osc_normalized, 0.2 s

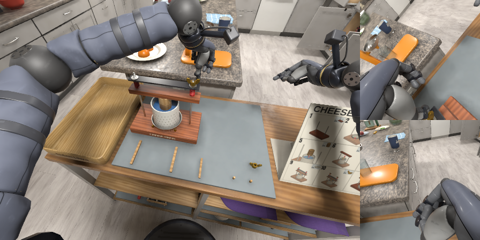R 598 -321 269, 36 59 -72, 85 -52 0, 0, tips 21 44 80, 17 47 124, 6 43 75, -10 40 66, -22 39 60. L 585 -58 292, 0 0 -100, -87 49 0, 39, tips 10 -22 124, 24 -75 125, 6 -76 125, -10 -40 66, -21 -39 59. Base. Head 2 51. Camera 127 3 598, 63 2 -77, 4 -100 0

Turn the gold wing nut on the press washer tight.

[0.000, 0.000, 0.000, 0.000, 0.000, 0.000, 1.00, 0.000, 0.000, 0.000, 0.000, 0.000, 0.000, 0.000, 0.000, 0.000, 0.000, 0.000, 0.000, 0.000, 0.000, 0.000, -0.092, 0.027, 0.002, 0.000, -0.001, 0.039, 0.20, 0.016, 0.001, -0.001, 0.000, 0.000, 0.000, 0.000, 0.000, 0.000, 0.000, 0.000, 0.000, 0.000, 0.000, 0.000, 0.000, 0.000, 0.000, 0.000, 0.000]
